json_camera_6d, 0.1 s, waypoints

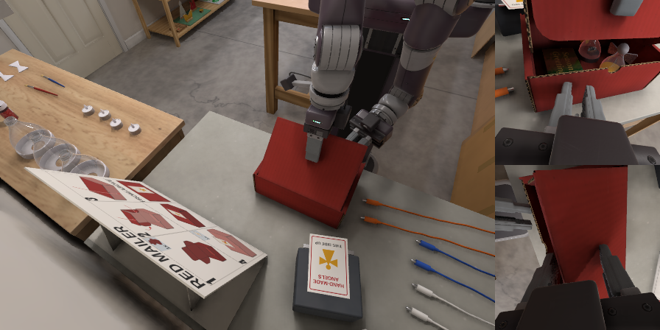R 159 -44 584, 7 64 76, -49 69 -53, 58. L 253 -27 680, -70 71 3, -60 -61 52, 17. Base. Camera 615, -8 -59 -80
{"right": {"position": [0.159, -0.044, 0.584], "rotation": [0.867, 0.340, -0.364, -0.493, 0.688, -0.533], "gripper": 0.058}, "left": {"position": [0.253, -0.027, 0.680], "rotation": [-0.384, -0.344, -0.856, -0.598, -0.614, 0.515], "gripper": 0.017}, "base": [0.000, 0.000, 0.000]}

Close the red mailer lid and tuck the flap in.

{"right": {"position": [0.161, -0.043, 0.588], "rotation": [0.867, 0.338, -0.365, -0.494, 0.676, -0.547], "gripper": 0.057}, "left": {"position": [0.253, -0.026, 0.678], "rotation": [-0.374, -0.346, -0.861, -0.608, -0.610, 0.509], "gripper": 0.017}, "base": [-0.001, 0.000, 0.000]}
